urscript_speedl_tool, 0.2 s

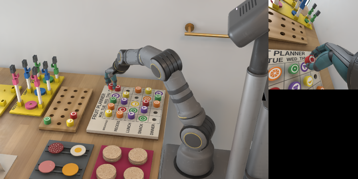R -109 892 1361, 0 100 0, -59 0 81, 23, tips 13 21 104, 20 57 105, 5 57 105. Base. Camera 984, 0 56 83, 100 1 0

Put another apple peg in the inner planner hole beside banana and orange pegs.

speedl(in_tool([-0.175, -0.129, 0.007, 0.00, 0.01, 0.03]), a=5)
rq_move(229)
set_thumb([0.000, 0.000, 0.000])
set_index([0.000, 0.000, 0.000])
set_middle([0.000, 0.000, 0.000])
set_base([0.000, 0.000, 0.00])
